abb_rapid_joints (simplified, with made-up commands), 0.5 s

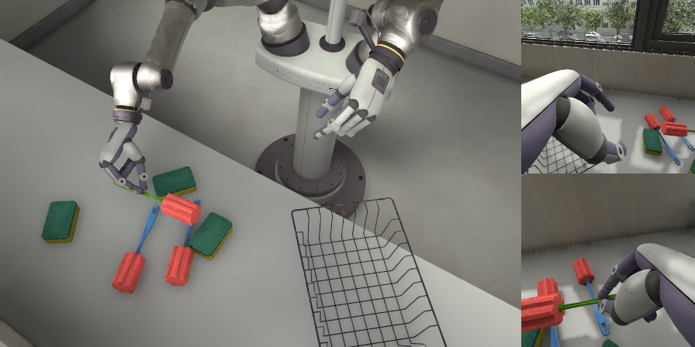R joints -2 53 54 -4 22 37, 800 -214 102, 31 61 -73, 89 -45 0, 0, tips 16 41 136, 23 55 136, 5 32 79, -11 28 70. L joints -17 16 98 -47 15 76, 627 150 305, 35 -55 -76, -93 -34 -18, 28, tips 17 -15 137, 25 -84 139, 6 -37 99, -11 -31 89. Camera 1186 264 956, -51 -23 -83, -40 92 0
T_ROB_R: MoveAbsJ [-1.9,53.1,53.5,-3.7,21.8,37.0], v10, fine, tool0;
T_ROB_R: g_MoveTo 0.0;
T_ROB_R: Set_thumb [15.9,41.4,135.6];
T_ROB_R: Set_index [22.8,55.2,136.0];
T_ROB_R: Set_middle [5.5,32.2,79.2];
T_ROB_R: Set_ring [-11.0,28.0,70.4];
T_ROB_L: MoveAbsJ [-16.7,15.6,98.1,-46.9,15.2,76.0], v10, fine, tool0;
T_ROB_L: g_MoveTo 28.4;
T_ROB_L: Set_thumb [16.7,-15.4,137.0];
T_ROB_L: Set_index [25.4,-84.0,138.6];
T_ROB_L: Set_middle [5.5,-36.6,98.6];
T_ROB_L: Set_ring [-10.9,-30.5,88.7];

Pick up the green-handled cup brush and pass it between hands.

T_ROB_R: MoveAbsJ [-12.2,46.9,62.5,-18.8,32.2,75.5], v300, fine, tool0;
T_ROB_R: Set_thumb [17.9,49.5,132.7];
T_ROB_R: Set_index [21.8,46.3,132.1];
T_ROB_R: Set_middle [5.5,31.9,78.2];
T_ROB_R: Set_ring [-10.9,28.1,70.0];
T_ROB_L: MoveAbsJ [-11.0,18.8,102.3,-50.9,-3.0,60.6], v80, fine, tool0;
T_ROB_L: g_MoveTo 17.1;
T_ROB_L: Set_thumb [16.7,-23.4,136.9];
T_ROB_L: Set_index [24.9,-75.4,137.7];
T_ROB_L: Set_middle [5.5,-35.6,98.6];
T_ROB_L: Set_ring [-10.9,-30.6,87.5];
